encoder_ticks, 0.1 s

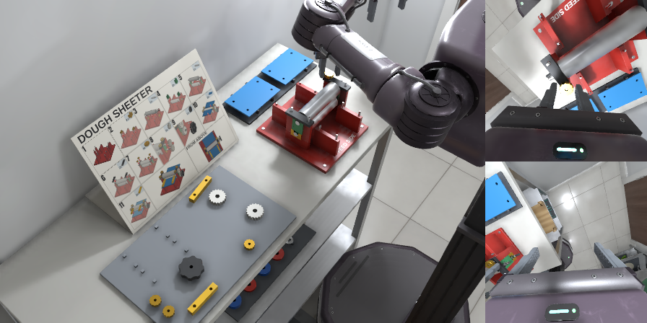R joints 129 65 -136 105 -77 12 -36, 446 -377 217, 0 0 -100, -33 -94 0, 110. L joints 95 -11 -109 68 -73 11 131, 462 -113 144, 0 0 -100, 63 77 0, 36. Torso joints 838. Base. Camera -117 969 1206, 41 -48 -77, -77 -64 0
3512,2791,500,3246,1177,2181,1641,110,3125,1925,810,2827,1217,2176,3537,36,838,0,0,2048

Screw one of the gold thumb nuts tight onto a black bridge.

3512,2791,500,3245,1177,2181,1641,110,3125,1924,809,2825,1217,2177,3532,0,838,0,0,2048
